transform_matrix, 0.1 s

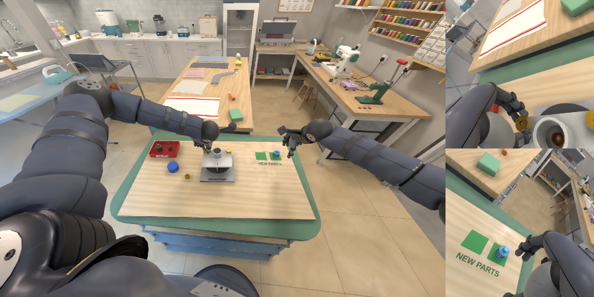R 667 -67 162, 0 0 -100, 97 26 0, 59, tips 14 9 124, 24 84 126, 6 83 125, -10 40 66, -21 39 59. L 551 286 134, 0 0 -100, -68 -73 0, 16, tips 16 -32 124, 24 -62 125, 6 -62 125, -10 -41 57, -22 -41 52. Base. Head 22 46. Camera 125 30 647, 65 26 -72, 38 -93 0
right matrix: -0.261 0.965 -0.001 0.667 0.965 0.261 0.003 -0.067 0.003 -0.001 -1.000 0.162; gripper: 0.059; thumb: 0.014 0.009 0.124; index: 0.024 0.084 0.126; middle: 0.006 0.083 0.125; ring: -0.010 0.040 0.066; little: -0.021 0.039 0.059
left matrix: 0.732 -0.681 -0.001 0.551 -0.681 -0.732 -0.001 0.286 0.000 0.001 -1.000 0.134; gripper: 0.016; thumb: 0.016 -0.032 0.124; index: 0.024 -0.062 0.125; middle: 0.006 -0.062 0.125; ring: -0.010 -0.041 0.057; little: -0.022 -0.041 0.052
base: 0.000 0.000 0.000
head: 0.385 0.799

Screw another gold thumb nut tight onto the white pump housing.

right matrix: -0.261 0.965 -0.001 0.666 0.965 0.261 0.002 -0.067 0.002 0.000 -1.000 0.163; thumb: 0.015 0.009 0.124; middle: 0.006 0.084 0.125
left matrix: 0.376 -0.927 -0.002 0.551 -0.927 -0.376 -0.001 0.287 0.000 0.002 -1.000 0.133; gripper: 0.001; thumb: 0.014 -0.043 0.120; index: 0.023 -0.056 0.123; middle: 0.006 -0.055 0.122; little: -0.022 -0.042 0.051
